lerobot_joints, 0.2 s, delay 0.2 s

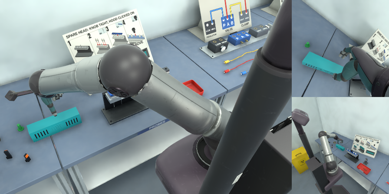R joints -68 47 -33 81 -11 35 62, 538 389 997, 0 -1 -100, 99 -10 0, 64, tips 15 7 124, 24 86 125, 7 86 125, -10 40 66, -22 39 59. Torso joints 727. Base. Camera -160 380 1657, 61 -35 -71, -49 -87 1
{"j1.pos": -67.6, "j2.pos": 47.3, "j3.pos": -33.1, "j4.pos": 80.6, "j5.pos": -10.6, "j6.pos": 35.0, "j7.pos": 61.9, "grip.pos": 67, "thumb_x.pos": 15.2, "thumb_y.pos": 7.0, "thumb_z.pos": 124.1, "index_x.pos": 23.7, "index_y.pos": 86.4, "index_z.pos": 125.4, "middle_x.pos": 6.7, "middle_y.pos": 86.4, "middle_z.pos": 125.1, "ring_x.pos": -9.8, "ring_y.pos": 40.0, "ring_z.pos": 65.9, "little_x.pos": -21.5, "little_y.pos": 38.7, "little_z.pos": 59.5, "t1.pos": 726.5, "forward.pos": 0.0, "left.pos": 0.0, "turn_left.pos": 0.0}

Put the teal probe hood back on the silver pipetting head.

{"j1.pos": -65.3, "j2.pos": 50.1, "j3.pos": -29.7, "j4.pos": 80.8, "j5.pos": -10.6, "j6.pos": 28.2, "j7.pos": 58.3, "grip.pos": 67, "thumb_x.pos": 15.3, "thumb_y.pos": 7.0, "thumb_z.pos": 124.1, "index_x.pos": 23.7, "index_y.pos": 86.4, "index_z.pos": 125.5, "middle_x.pos": 6.7, "middle_y.pos": 87.0, "middle_z.pos": 124.6, "ring_x.pos": -10.0, "ring_y.pos": 39.9, "ring_z.pos": 65.5, "little_x.pos": -21.4, "little_y.pos": 38.6, "little_z.pos": 59.4, "t1.pos": 726.6, "forward.pos": 0.0, "left.pos": 0.1, "turn_left.pos": 0.0}
